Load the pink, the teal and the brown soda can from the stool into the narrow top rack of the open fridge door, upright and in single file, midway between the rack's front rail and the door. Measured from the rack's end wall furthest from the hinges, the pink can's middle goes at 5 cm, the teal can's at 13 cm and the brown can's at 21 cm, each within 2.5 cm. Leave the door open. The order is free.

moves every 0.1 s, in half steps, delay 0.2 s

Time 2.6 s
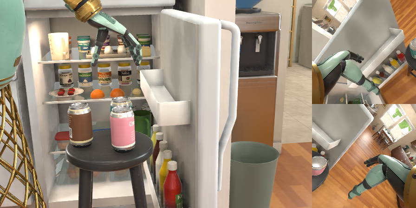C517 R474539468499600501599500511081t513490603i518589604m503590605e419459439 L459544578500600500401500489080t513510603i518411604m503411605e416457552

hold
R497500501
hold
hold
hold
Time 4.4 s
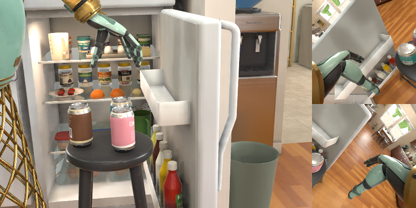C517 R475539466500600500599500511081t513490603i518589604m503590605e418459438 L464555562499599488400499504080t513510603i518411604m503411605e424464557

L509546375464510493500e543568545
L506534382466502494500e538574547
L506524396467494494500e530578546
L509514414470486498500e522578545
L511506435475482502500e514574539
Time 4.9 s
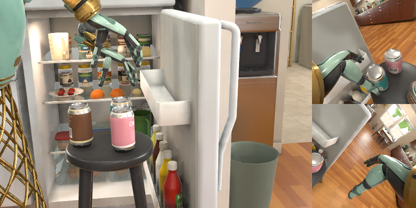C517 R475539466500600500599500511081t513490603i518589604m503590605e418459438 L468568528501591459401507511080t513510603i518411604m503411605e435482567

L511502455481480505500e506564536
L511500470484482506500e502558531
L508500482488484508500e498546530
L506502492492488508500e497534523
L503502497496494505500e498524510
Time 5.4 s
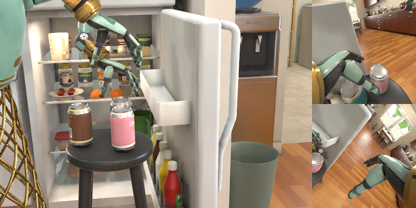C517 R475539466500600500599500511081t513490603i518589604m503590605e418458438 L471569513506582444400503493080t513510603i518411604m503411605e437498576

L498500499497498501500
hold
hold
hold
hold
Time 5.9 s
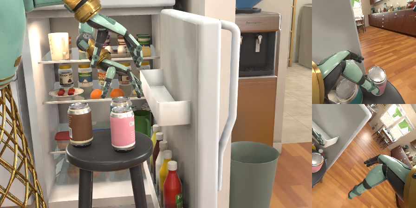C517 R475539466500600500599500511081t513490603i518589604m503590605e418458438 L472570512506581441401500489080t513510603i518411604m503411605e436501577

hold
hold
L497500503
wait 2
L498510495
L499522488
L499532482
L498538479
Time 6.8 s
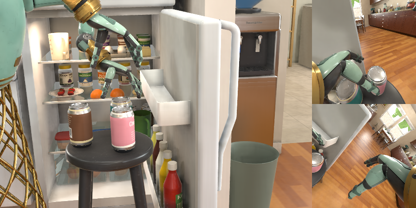C517 R475539466500600500599500511081t513490603i518589604m503590605e418459438 L472571512506581441401500489080t513510603i518411604m503411605e437503576

L498540479500498500500
L500538480
L500530485
L498520490
L497510497
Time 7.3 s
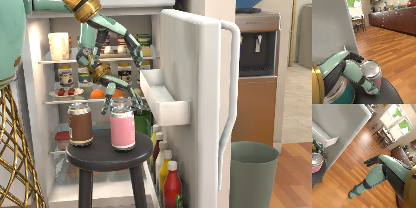C517 R475539466500600500599500511081t513490603i518589604m503590605e418458438 L473582506507581442401500488080t513510603i518411604m503411605e439513570

hold
hold
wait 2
Lt500495501i500505501m500505500
hold
Lt500495501i500506501m500505500
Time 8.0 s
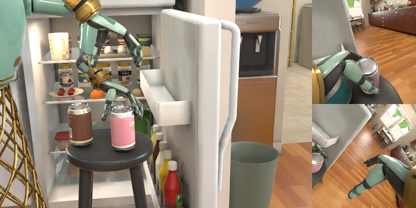C517 R475539466500600500599500511081t513490603i518589604m503590605e418458438 L473584505507581442401500488080t513509604i518412605m503412605e439514569

Lt500494500i500505500m500505500
Lt500495500i500505500m500505500
Lt500495500i500504500m500505500
Lt500495500i500504500m500505500
Lt500495500i500504500m500505500
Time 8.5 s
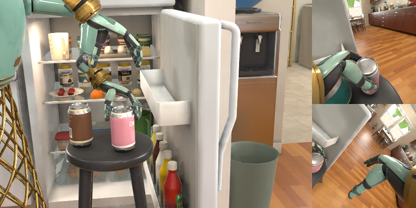C517 R475539466500600500599500511081t513490603i518589604m503590605e418458438 L473584505507581442401500488067t513500604i518421605m504420605e439514569

Lt500495500i500501500m500505500
Lt500499500m499500500
Lt500490500i500506500m500502500
Lt501481499i500512500m500506499
Lt501474498i500516500m500509499
hold
Lt501474497i499517499m500510499
hold
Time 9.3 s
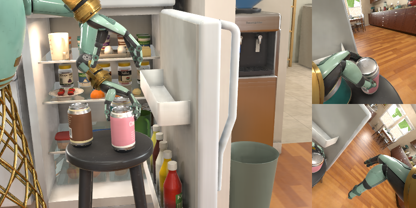C517 R475539466500600500599500511081t513490603i518589604m503590605e418458438 L472584505507581442401500488060t513496605i518424605m503424605e439514569

hold
L497482501500498500500
L497462503500494500500
L497436503501488498500
L498412504501484498500
L503404508498480499500e495432507
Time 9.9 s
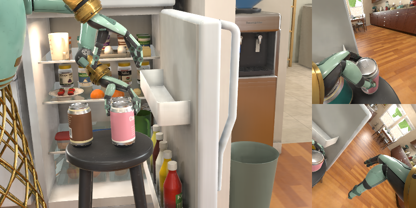C517 R475539466499600500599501511081t513490603i518589604m503590605e418458438 L473576505510581442401500483059t512496604i517424605m503424605e439507569

L511406514498476499500
L521416522500470500500
L528430530500466500500
L535446535500466500500
L540462537500466500500
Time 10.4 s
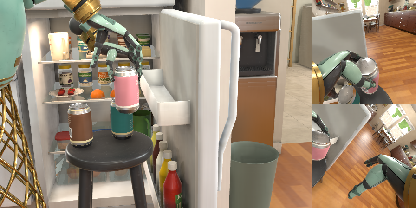C517 R475539466500600500599500511081t513490603i518589604m503590605e418458438 L478553510524581447409500458059t512496604i517424605m503424605e437489570

L543476541501466498500
L544484543499466497500
L546494544499466497500
L550500546501466498500t503474497
L551506549500466500500
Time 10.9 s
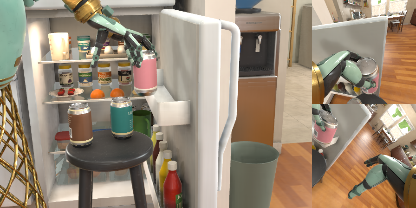C517 R475539466500600500599500511081t513490603i518589604m503590605e418458438 L492547522540581457427500431059t512496604i517424605m503424605e436486568

L549510548500468500500
L544512543501470498500
L538510538501474498500
L525506527501482498500
L514502517501488498500
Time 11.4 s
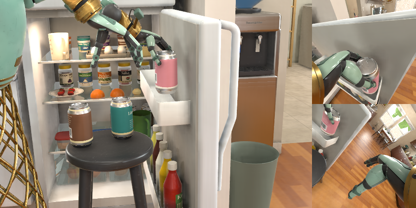C517 R475539466500600500599500511081t513490603i518589604m503590605e418458438 L506550534551581471451500413059t512496604i517424605m503424605e439491564

L504500511
hold
hold
hold
hold
L497514503
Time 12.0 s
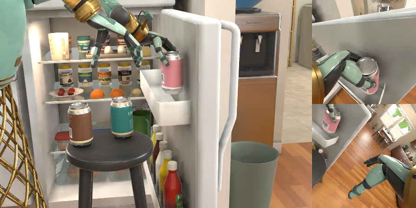C517 R475539466500600500599500511081t513490603i518589604m503590605e418458437 L508551536553581474455500411059t512496604i517424605m503424605e439493563

L497532503
L498550504500498500500e508544492
L497562503
L497562503
L497554503
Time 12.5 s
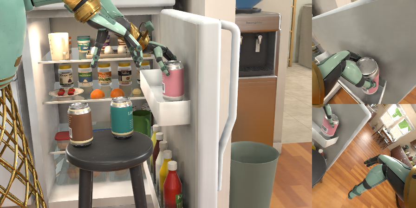C517 R475539466500600500599500511081t513490603i518589604m503590605e418458438 L509562536553581474456500410059t512496604i517424605m503424605e441501561

L495538502
L495522502498498499500
L494510504
L495502502500500500500t504474497i499517499m501509499
hold
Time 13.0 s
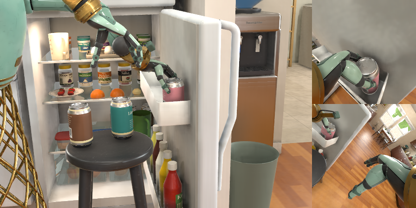C517 R475539466500600500599500511081t513490603i518589604m503590605e418458437 L509572536553581474457500410059t512496604i517424605m503424605e441508559

hold
hold
hold
L496496505
hold
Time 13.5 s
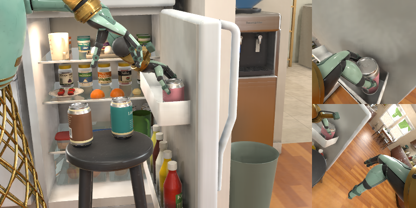C517 R475539466500600500599500511081t513490603i518589604m503590605e418458438 L509572536553581474456500410059t514496605i517424605m503424605e441508559

L495496502
Lt501474497
hold
hold
L495498502
L495502502
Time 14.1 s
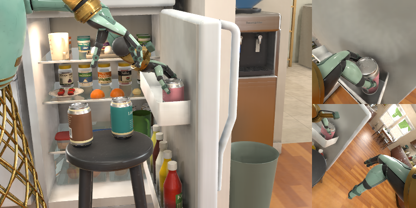C517 R475539466500600500599500511081t513490603i518589604m503590605e418458438 L509572537553581474456500410059t513496604i517424605m503424605e441508559

L497504503
L497504503
L495506502499500502500
L497498503500500500500
hold
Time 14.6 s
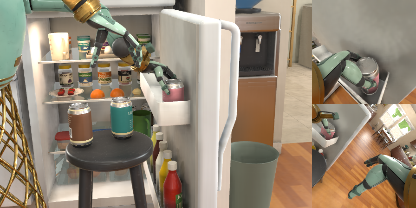C517 R474539466500600500599500511081t513490603i518589604m503590605e418458438 L509573537553581474456500410059t513496605i517424605m503424605e441508559

hold
hold
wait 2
Lt500476498i500516500m501509500
L496500500499500502500t500488500i500508500m501504500
Lt500501500i499500500m500499500
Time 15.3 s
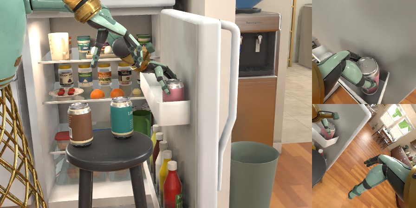C517 R475539466500600500599500511081t513490603i518589604m503590605e418458438 L509572537553581474456500410059t513496605i517424605m503424605e441508559

Lt500502500i499499500m500499500
Lt500503500i500497500m500497500
Lt500503500i500497500m500496500
Lt500505500i500495500m500495500
Li500497500m500497500
Lt500502500m500499500
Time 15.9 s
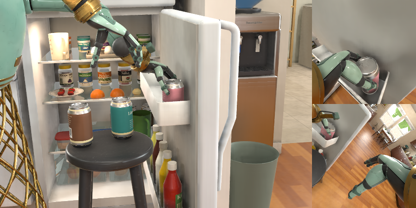C517 R475539466500600500599500511081t513490603i518589604m503590605e418458438 L509573537552581474456500410068t513501604i517420605m503420605e441508559

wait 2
L489484506t500505500i501495500m500495500
L477468512
L466448518
L454434519m500498500
L436438511501504503500
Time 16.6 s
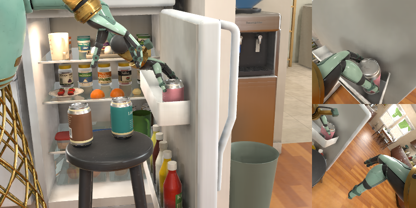C517 R475539466500600500599500511081t513490603i518589604m503590605e418458438 L506568538553581474456500410080t513508604i518413605m503414605e440501564

L419452500502506505500
L410480487504508506500
L409508479506510507500
L413532479503508508500
L417548481503508508500e512530488
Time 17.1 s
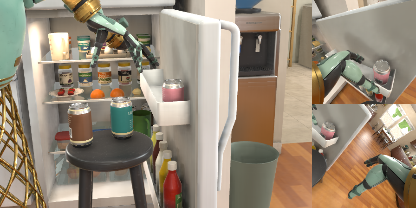C517 R474539466500600500599500511081t513490603i518589604m503590605e418458438 L486556538549583473452500412080t513509604i518413605m503413605e437490571

L428552484503508508500
L442546488502506505500
L458534490502504505500
L472524494
L484512497499502502500
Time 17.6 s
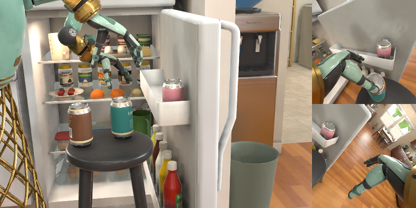C517 R475539466500600500599500511081t513490603i518589604m503590605e418458438 L467568533543586472446500416080t513509604i518413605m503413605e440498566

L493504501500502500500
hold
hold
hold
hold
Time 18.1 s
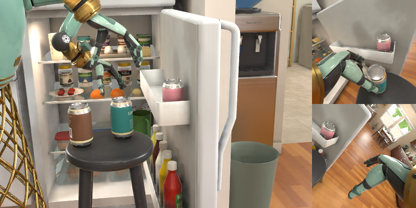C517 R475539466500600500599500511081t513490603i518589604m503590605e418458438 L464570532541587472445500417080t513509604i518413605m503413605e440499565

hold
L500500500
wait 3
L503516499
L511534494
L517546492
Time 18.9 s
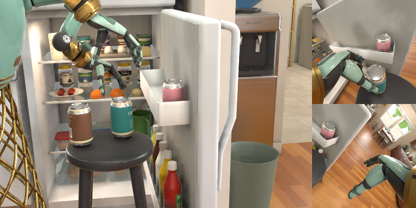C517 R475539466500600500599500511081t513490603i518589604m503590605e418458438 L464571532541587472445500417080t513509604i518413605m503413605e440500564

L517550490
L515542491
L509528495
L503514499
hold
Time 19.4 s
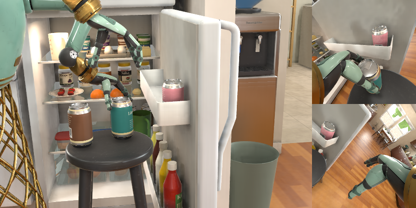C517 R475539466500600500599500511081t513490603i518589604m503590605e418458438 L469583529541587473445500417080t513509604i518413605m503413605e441509560

hold
L497500501
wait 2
Lt500494501i500505501m500504500
Lt500493501i500506501m500505500
Lt500494500i500505500m500505500
Lt500496500i500503500m500505500
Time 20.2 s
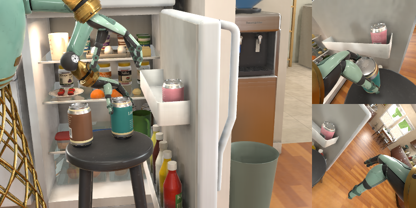C517 R475539466500600500599500511081t513490603i518589604m503590605e418458438 L470584529541587472445500417078t513506605i518416606m503415605e441509560

Lt500496500i500503500m500505500
Lt500495500i500504500m500505500
Lm500505500
Lt500501500i500503500m500505500
Lt499500500i500499500m500501500
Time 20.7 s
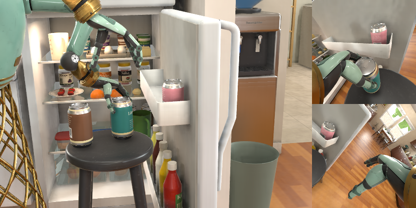C517 R475539466500600500599500511081t513490603i518589604m503590605e418458438 L470584529541587472445500417063t513499605i518422606m503422605e441509560

Lt500490500i500504500m500502500
Lt501479499i499510500m500505499
Lt501474498i499515500m500508499
hold
Lt501475497i500516499m500510499
hold
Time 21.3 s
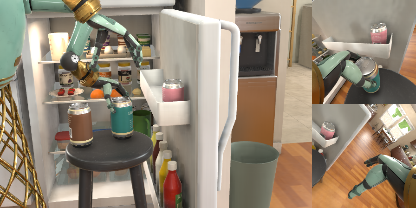C517 R475539466500600500599500511081t513490603i518589604m503590605e418458438 L470584529541587472445500417059t513496605i518424605m503424605e441509560

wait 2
L501484507
L504466511499498497500
L508442517
L512422523500498500500
L517414531500496500500
